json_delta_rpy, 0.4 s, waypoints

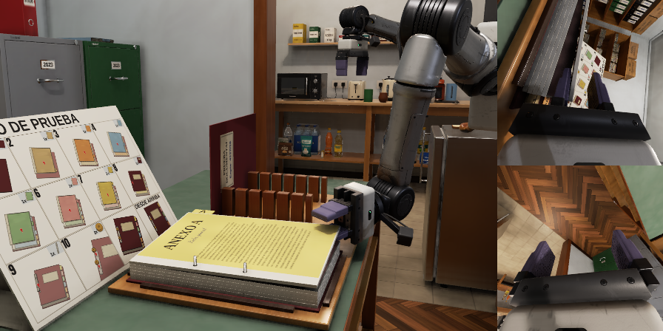R 508 102 330, 0 0 -100, 0 100 0, 94. L 15 797 76, 7 99 -12, -6 13 99, 29. Base. Camera -501 1403 340, 75 -63 -20, -65 -76 0

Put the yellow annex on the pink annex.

{"left": {"position": {"x": -0.9, "y": -19.2, "z": -0.2}, "rotation": {"roll": 0.0, "pitch": -0.1, "yaw": 0.0}, "grip": 0.32}, "base": {"forward": 0.0, "left": -0.1, "turn_left": 0.0}}
